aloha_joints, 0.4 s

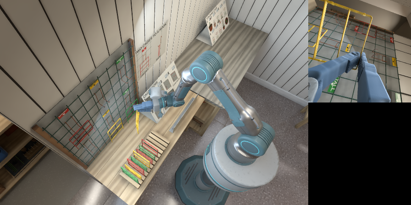R joints 6 51 120 -55 -83 97, 634 134 455, 67 74 -4, 2 4 100, 2. Torso joints 419. Base. Camera 254 536 1467, 27 -42 -87, -82 -57 2
[0.113, 0.886, 2.101, -0.958, -1.442, 1.687, 0.02, 0.419, 0.000, 0.000, 0.000]

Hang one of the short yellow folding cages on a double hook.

[-0.095, 0.724, 2.209, -0.463, -1.363, 1.657, 0.00, 0.419, 0.000, 0.000, 0.000]
